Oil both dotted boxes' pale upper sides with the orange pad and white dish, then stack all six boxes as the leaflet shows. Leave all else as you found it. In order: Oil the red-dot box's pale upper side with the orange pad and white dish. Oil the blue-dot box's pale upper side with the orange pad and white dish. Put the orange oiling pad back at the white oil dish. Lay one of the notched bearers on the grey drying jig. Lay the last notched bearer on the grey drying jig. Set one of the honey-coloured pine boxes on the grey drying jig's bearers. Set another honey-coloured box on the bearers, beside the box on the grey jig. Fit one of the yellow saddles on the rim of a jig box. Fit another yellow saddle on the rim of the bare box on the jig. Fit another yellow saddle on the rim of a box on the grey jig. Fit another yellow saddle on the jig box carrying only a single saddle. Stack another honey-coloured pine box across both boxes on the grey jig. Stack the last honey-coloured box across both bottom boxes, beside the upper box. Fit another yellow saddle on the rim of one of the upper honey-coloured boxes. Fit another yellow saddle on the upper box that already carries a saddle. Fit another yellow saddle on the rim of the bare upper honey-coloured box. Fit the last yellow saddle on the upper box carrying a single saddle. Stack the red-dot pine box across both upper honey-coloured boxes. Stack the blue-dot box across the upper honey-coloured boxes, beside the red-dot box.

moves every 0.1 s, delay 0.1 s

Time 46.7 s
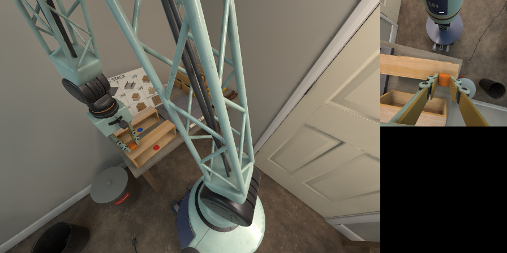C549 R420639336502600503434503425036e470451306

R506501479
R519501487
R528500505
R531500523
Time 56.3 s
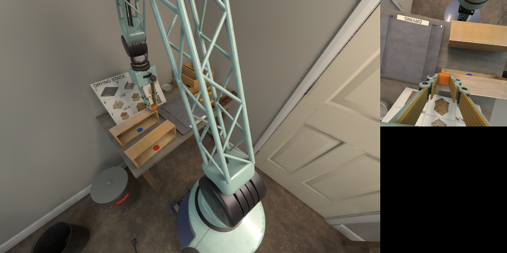C549 R437635414500600500432500427036e480462348

hold
hold
R499506499
R497511497
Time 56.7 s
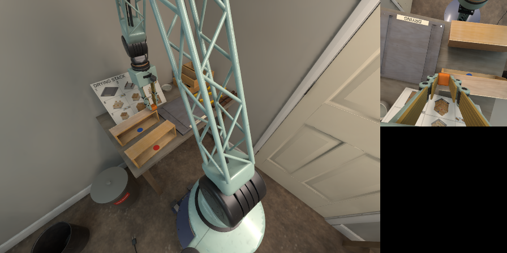C549 R437635414500600500432500427036e480463349

R489511489
R481505479
R471502468
R465501461
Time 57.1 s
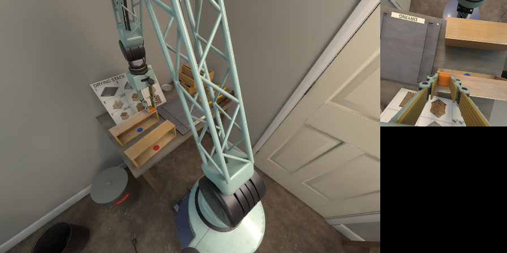C549 R433638410500600500432500427036e476463348

R461500458
R461500457
R462501458
R462501458
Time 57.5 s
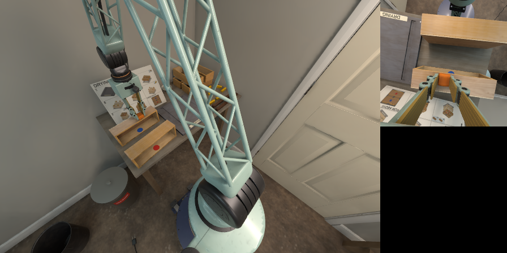C549 R415639391501600502432502427036e466462336

R462500458
R462500458
R463500459
R465501463
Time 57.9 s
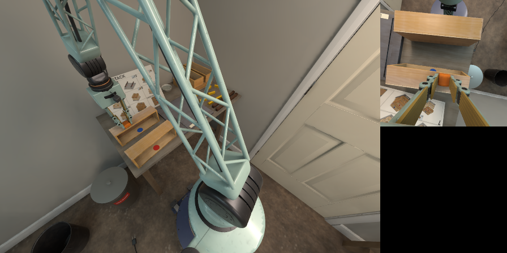C549 R399638374501600502432502427036e457462327

R469501474
R474501487
R479501504
R485500518
